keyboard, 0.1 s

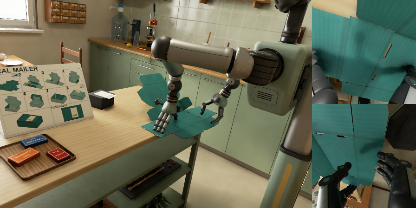R 362 510 1249, -40 92 -2, 75 32 -58, 64, tips 0 -41 145, 23 40 147, 0 40 147, -23 40 147. L 130 561 1170, -2 100 -1, 50 2 87, 126, tips 0 103 125, 23 -102 129, 0 -103 128, -23 -102 128. Base. Camera 1380, 4 35 93, 99 -12 0

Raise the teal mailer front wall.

R> d3 f2 s5 l1 thumb 0 -3 0 index 0 4 1 middle 0 3 1 ring 0 3 1
